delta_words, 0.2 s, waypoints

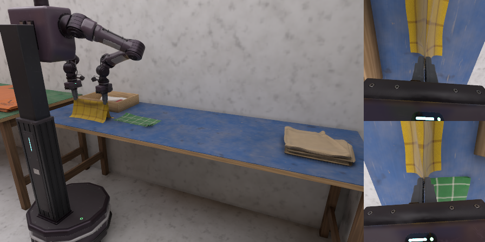R -503 452 1572, -3 100 3, 40 -2 92, 2. L -740 452 1677, 5 100 0, -40 2 -92, 2. Base. Camera 576, 0 35 94, 100 0 0

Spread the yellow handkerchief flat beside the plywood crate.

R right 10 up 32 away 22 tipnear 2 tipright 1 open 3 L right 9 up 32 away 21 tipleft 2 open 3 B500500500
